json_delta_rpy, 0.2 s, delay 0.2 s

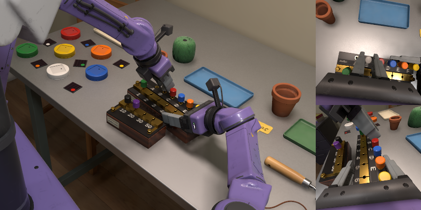R 573 258 45, -8 91 -40, 100 9 0, 75. L 592 342 81, 50 4 -86, 8 -100 0, 22. Camera -14 -359 732, 50 60 -62, 79 -61 5

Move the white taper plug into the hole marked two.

{"right": {"grip": 0.69}, "left": {"position": {"x": -0.1, "y": 0.3, "z": -0.5}, "rotation": {"roll": 0.1, "pitch": -0.1, "yaw": 0.4}, "grip": 0.00}}
